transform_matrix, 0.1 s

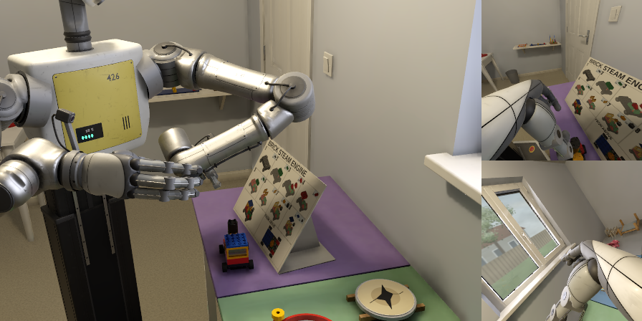R 636 -121 555, 22 94 -25, 97 -18 17, 104, tips 9 -10 133, 25 112 135, 7 113 135, -11 113 131. L 235 277 255, 28 44 -85, 87 -50 3, 27, tips 15 -21 122, 17 -80 124, 7 -47 80, -11 -44 71. Base. Camera 1247 -518 879, -69 60 -40, 67 74 -4
right matrix: -0.115 0.969 0.220 0.636 0.280 -0.180 0.943 -0.121 0.953 0.169 -0.251 0.555; gripper: 0.104; thumb: 0.009 -0.010 0.133; index: 0.025 0.112 0.135; middle: 0.007 0.113 0.135; ring: -0.011 0.113 0.131
left matrix: 0.411 0.868 0.280 0.235 0.747 -0.496 0.442 0.277 0.522 0.027 -0.852 0.255; gripper: 0.027; thumb: 0.015 -0.021 0.122; index: 0.017 -0.080 0.124; middle: 0.007 -0.047 0.080; ring: -0.011 -0.044 0.071
base: 0.000 0.000 0.000

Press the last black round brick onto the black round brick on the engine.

done
